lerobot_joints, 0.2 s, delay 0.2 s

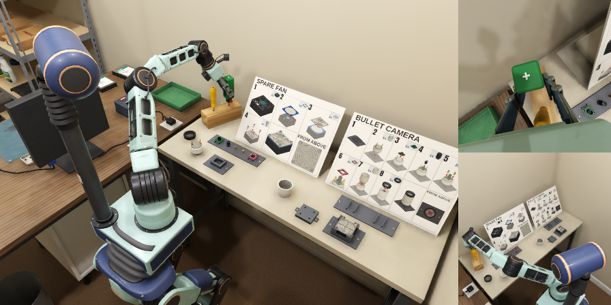R joints -51 55 -59 62 31 58 31, 722 200 158, 45 -19 -87, -41 -91 -1, 41. Torso joints 249. Base. Camera -424 -647 1008, 61 45 -66, 58 -81 -1
{"j1.pos": -50.8, "j2.pos": 55.3, "j3.pos": -58.9, "j4.pos": 61.6, "j5.pos": 31.3, "j6.pos": 57.8, "j7.pos": 30.6, "grip.pos": 30, "t1.pos": 248.5, "forward.pos": 0.0, "left.pos": 0.0, "turn_left.pos": 0.0}

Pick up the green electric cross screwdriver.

{"j1.pos": -50.8, "j2.pos": 55.3, "j3.pos": -58.9, "j4.pos": 61.6, "j5.pos": 31.3, "j6.pos": 57.8, "j7.pos": 30.6, "grip.pos": 20, "t1.pos": 248.5, "forward.pos": 0.0, "left.pos": 0.0, "turn_left.pos": 0.0}
